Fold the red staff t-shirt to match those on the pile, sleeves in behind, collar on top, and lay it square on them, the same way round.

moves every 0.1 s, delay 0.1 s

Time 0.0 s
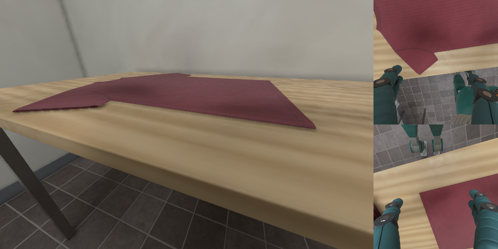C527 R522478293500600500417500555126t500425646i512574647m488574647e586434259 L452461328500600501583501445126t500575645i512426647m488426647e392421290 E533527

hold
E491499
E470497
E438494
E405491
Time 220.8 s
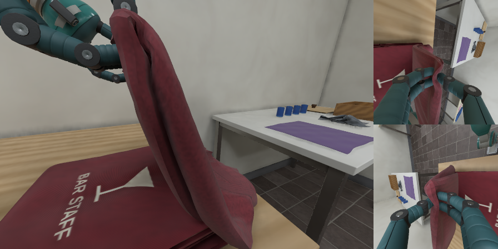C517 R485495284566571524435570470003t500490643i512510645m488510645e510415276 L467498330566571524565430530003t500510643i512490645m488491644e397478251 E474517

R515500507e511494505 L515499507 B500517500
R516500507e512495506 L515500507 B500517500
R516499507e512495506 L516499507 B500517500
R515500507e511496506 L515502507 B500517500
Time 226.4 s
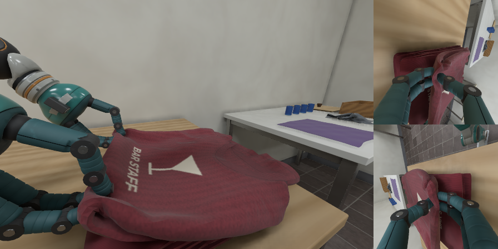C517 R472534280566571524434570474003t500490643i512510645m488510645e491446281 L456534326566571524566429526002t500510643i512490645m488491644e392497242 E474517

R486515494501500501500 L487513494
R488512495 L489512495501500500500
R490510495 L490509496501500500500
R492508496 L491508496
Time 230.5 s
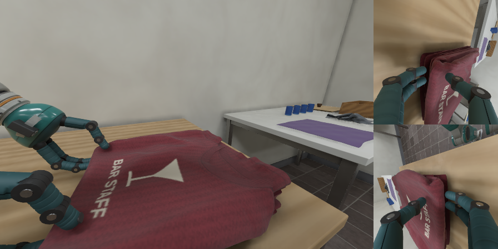C517 R461543275566571525434570475037t500472646i512526647m488526647e483459273 L444542321566571525566430526036t500527646i512474647m488474647e387501234 E474517

R491496496 L491496496
R492494497500500501500 L492494496500500501500
R494491498499499503500 L494491497499499503500
R496487498498498505500 L496487498498499505500
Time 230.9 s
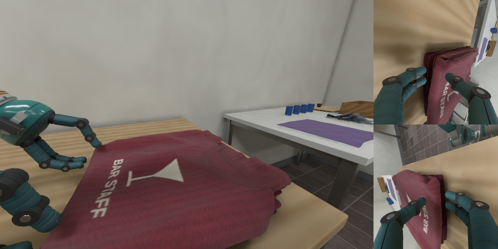C517 R457541273565572525433570474037t500472646i512526647m488526647e482461270 L440540319565572525567430526036t500527646i512474647m488474647e386500232 E474517

R498482499497498506500 L497484499498499506500
R499480499497499507500t500499500i500501500m500501500e510471507 L498481499497499507500t500502500i500498500m500498500
R499479499497499507500 L499479499497498507500
R500479499497498507500t500497500i500503500m500503500 L499479499497498507500t500503500i500497500m500497500
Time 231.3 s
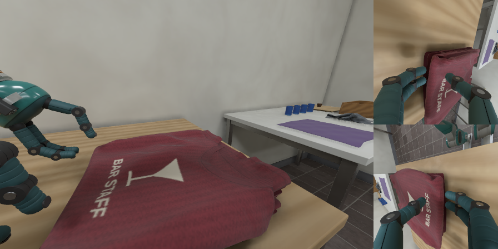C517 R456533273557579524427562470038t500472646i512527647m488527647e485451273 L439533318558578523572438530038t500528646i512473647m488473647e384493233 E474517

R501479500497498507500t500498500m500502500 L500480500497499507500
R502481501497499506500t500497500i500503500m500503500 L502482501497500507500t500502500i500498500m500497500
R504483502497500506500 L504483502497500506500m500498500
R505483503497501506500t500497500i500503500m500503500 L505483503497500506500t500502500i500497500m500497500
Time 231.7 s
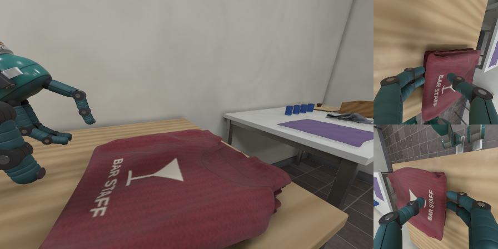C517 R457524273547586521422552466044t500469646i512530647m488530647e493439278 L439524318548585521578448534043t500531646i512470647m488470647e385484237 E474517

R507483504497501506500i500502500 L506483504497500506500t500502500i500498500m500498500
R509483504497500506500t500497500i500503500m500503500e519479511 L508483505497500506500t500503500i500497500m500497500
R511483505497500506500t500498500e521478510 L510483506497501506500
R513483505497500505500t500497500i500503500m500503500 L511483506498501506500t500503500i500497500m500497500
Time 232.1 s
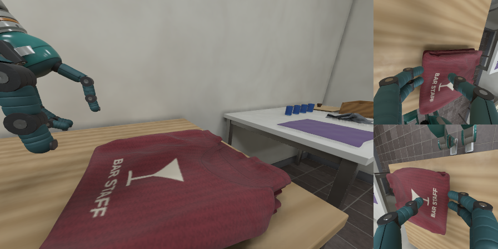C517 R460517274540590518418544464048t500467646i512532647m488532647e499433282 L442518320541589518582455536048t500533646i512468647m488468647e388479241 E474517

R515484506497500506500t500498500 L513484508498500506500
R516485507497500506500t500497500i500503500m500503500 L514486509497500507500t500503500i500497500m500497500
R517484508497500506500t500498500 L516484510497500507500
R519484508497500506500t500497500i500503500m500503500 L517484510497500506500t500503500i500497500m500497500
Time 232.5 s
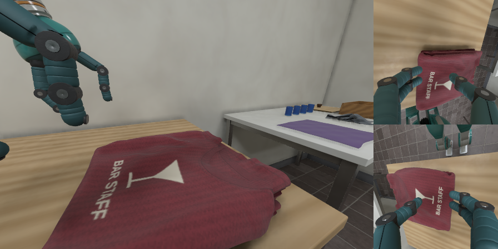C517 R466511277532594514414535463054t500464646i512535647m488535647e510425288 L447511323532594514586465537053t500536646i512466647m488465647e394473248 E474517

R520485508497500505500t500498500 L517486510497500506500
R520486508498500505500t500497500i500503500m500503500e532488510 L518487510497500506500t500503500i500497500m500497500
R518488507498500504500e529489507 L517488509498500505500
R516490506498500504500t500497500i500503500m500503500e526493507 L515490508498500504500t500503500i500497500m500497500
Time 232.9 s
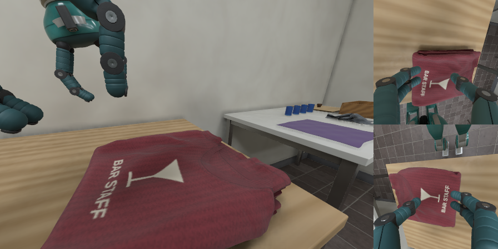C517 R475504280523597510411525461060t500461646i512537647m488538647e527418294 L455504328523597510589475539059t500539646i512463647m488462647e407465258 E474517

R513491506498500503500e523494506 L512490508499500503500
R512494505498500502500t500497500i500503500m500503500 L510495506499500503500t500503500i500497500m500497500
R509495504499501502500t500498500 L508495505
R506497503 L506497503499500502500
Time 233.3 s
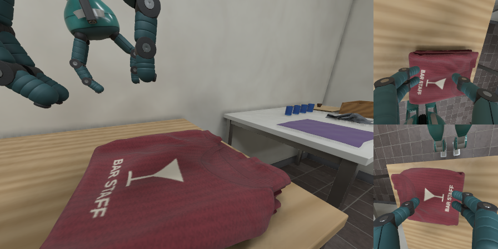C517 R480501282519598508410521461064t500459646i512540647m488540647e534416296 L459501330519598509590479539064t500541646i512460647m488460647e413462261 E474517

R503498501 L502499502499500501500
hold
R500500500
hold
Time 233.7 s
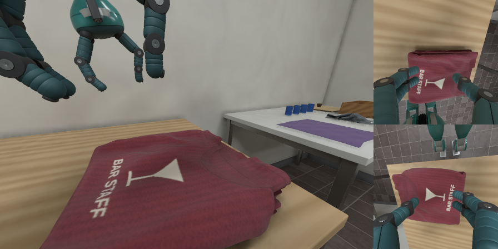C517 R481500283519598508410520461066t500458646i512541647m488541647e537416296 L460501331518598508590480539065t500542646i512460647m488459647e415461263 E474517

hold
hold
B500498500
B500493500
L501500500 B500486500
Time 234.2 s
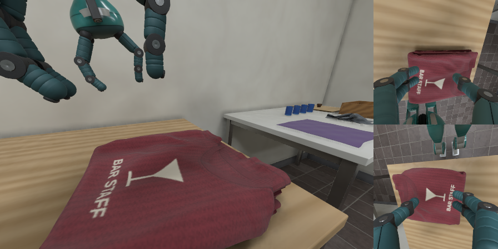C517 R481501283519598508410520461066t500458646i512541647m488541647e537416296 L460501331518598508590480539065t500542646i512460647m488459647e415461263 E474517

B499478499
B499472499
B499468499
B499467499
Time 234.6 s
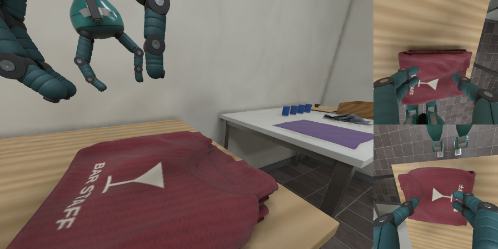C517 R481501283519598508410520461066t500458646i512541647m488541647e535416296 L460501331518598508590480539065t500542646i512460647m488459647e414461262 E474517

B499468499
B499471499
B499475499
B500480499
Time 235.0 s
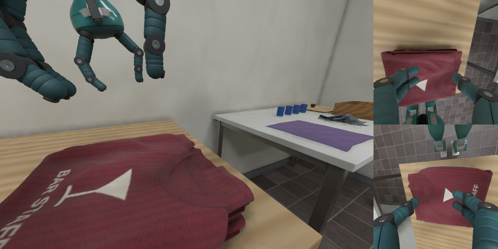C517 R481501283519598508410520461066t500458646i512541647m488541647e537416296 L460501331518598508590480539065t500542646i512460647m488459647e415461262 E474517

B500487500
hold
B500499500
hold
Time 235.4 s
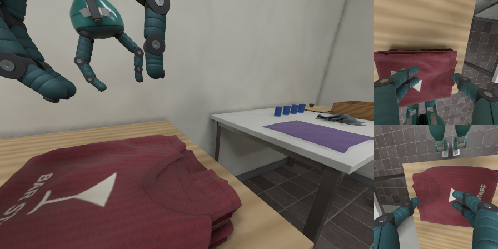C517 R481501283518598508410520461066t500458646i512541647m488541647e537416296 L460501331518598508590480539065t500542646i512460647m488459647e415461262 E474517

B500498500
R501500501 B500496500
B500495500
B500495500
